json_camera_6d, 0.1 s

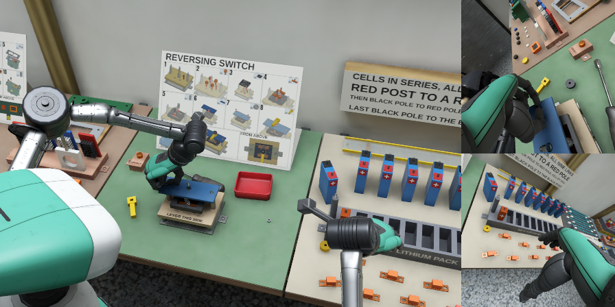R 261 206 1006, 5 72 69, 68 -53 50, 96, tips 15 -12 123, 21 106 124, 4 106 125, -13 107 122, -28 104 102. L -170 83 1341, 6 72 69, 99 7 -16, 0, tips 18 -35 106, 20 -55 108, 7 -45 63, -10 -43 56, -22 -42 51. Base. Camera 1926, -5 -72 -69
{"right": {"position": [0.261, 0.206, 1.006], "rotation": [-0.728, -0.447, 0.520, 0.684, -0.530, 0.501], "gripper": 0.096, "thumb": [0.015, -0.012, 0.123], "index": [0.021, 0.106, 0.124], "middle": [0.004, 0.106, 0.125], "ring": [-0.013, 0.107, 0.122], "little": [-0.028, 0.104, 0.102]}, "left": {"position": [-0.170, 0.083, 1.341], "rotation": [0.162, -0.691, 0.704, 0.985, 0.072, -0.157], "gripper": 0.000, "thumb": [0.018, -0.035, 0.106], "index": [0.020, -0.055, 0.108], "middle": [0.007, -0.045, 0.063], "ring": [-0.010, -0.043, 0.056], "little": [-0.022, -0.042, 0.051]}, "base": [0.000, 0.000, 0.000]}

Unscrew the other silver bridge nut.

{"right": {"position": [0.262, 0.206, 1.007], "rotation": [-0.728, -0.447, 0.520, 0.684, -0.529, 0.502], "gripper": 0.096, "thumb": [0.015, -0.012, 0.123], "index": [0.021, 0.106, 0.124], "middle": [0.004, 0.106, 0.125], "ring": [-0.013, 0.107, 0.122], "little": [-0.028, 0.104, 0.102]}, "left": {"position": [-0.169, 0.085, 1.342], "rotation": [0.199, -0.686, 0.700, 0.979, 0.101, -0.179], "gripper": 0.000, "thumb": [0.017, -0.035, 0.106], "index": [0.020, -0.055, 0.108], "middle": [0.007, -0.045, 0.063], "ring": [-0.010, -0.043, 0.056], "little": [-0.021, -0.041, 0.052]}, "base": [0.000, 0.000, 0.000]}
